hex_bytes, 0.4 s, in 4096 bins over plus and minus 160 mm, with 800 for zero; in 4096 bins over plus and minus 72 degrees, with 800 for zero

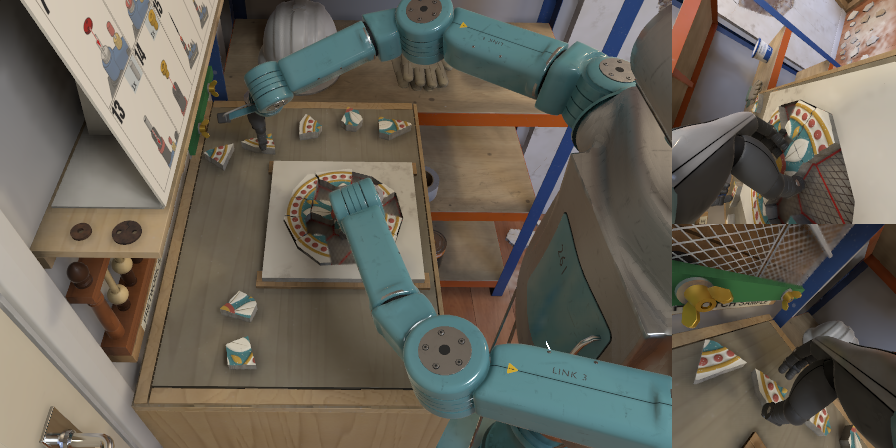R -149 791 860, -1 100 0, -25 0 97, 49, tips 15 15 124, 21 79 125, 4 79 125. L 39 806 637, -30 94 16, -45 0 -89, 37, tips 15 -19 125, 21 -71 126, 4 -72 125. Base. Camera 842, 1 79 62, 100 -1 0

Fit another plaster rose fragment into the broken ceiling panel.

7F58038CE8007F3804A1880282C8017FF7C28058017CD8007BF80574E8008008008A87FD8558078017B28077FF7BC808800800800
